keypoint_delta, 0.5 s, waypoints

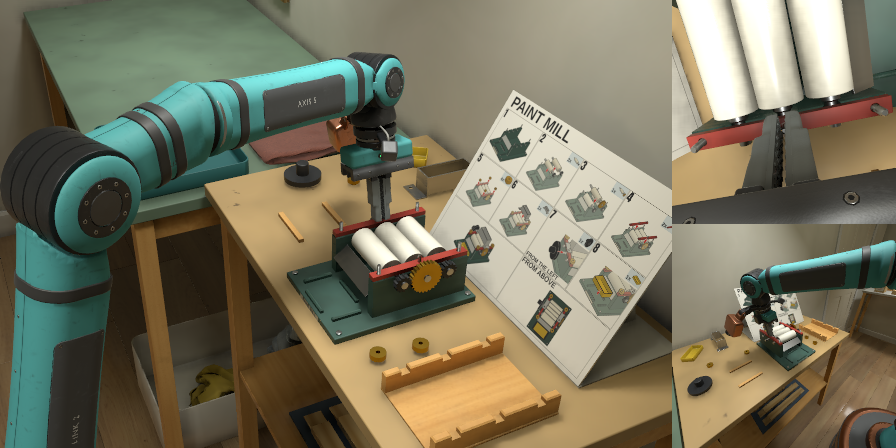R 79 739 1166, 9 98 -18, -90 0 -43, 5. Camera 844, 0 55 84, 100 -1 0

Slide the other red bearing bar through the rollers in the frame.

R500501500514500506487499493
